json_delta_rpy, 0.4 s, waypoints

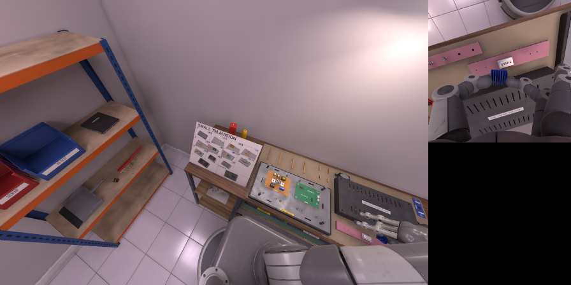R 433 -486 935, 4 13 -99, 29 95 13, 26, tips 0 -27 158, 30 115 165, 0 22 160, -30 111 167. Base. Head 28 52. Camera 6 191 1742, 54 29 -79, 47 -88 0

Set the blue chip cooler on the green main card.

{"arm": {"position": {"x": 10.6, "y": 63.9, "z": 19.1}, "rotation": {"roll": 0.4, "pitch": 0.4, "yaw": -30.3}, "grip": 0.07, "thumb": {"thumb_x": 0.0, "thumb_y": 1.5, "thumb_z": -0.4}, "index": {"index_x": 0.0, "index_y": 1.6, "index_z": -0.5}, "middle": {"middle_x": 0.0, "middle_y": -3.2, "middle_z": -1.3}, "ring": {"ring_x": 0.0, "ring_y": -1.0, "ring_z": 0.0}}, "head": {"pan": -0.1, "tilt": 0.0}}
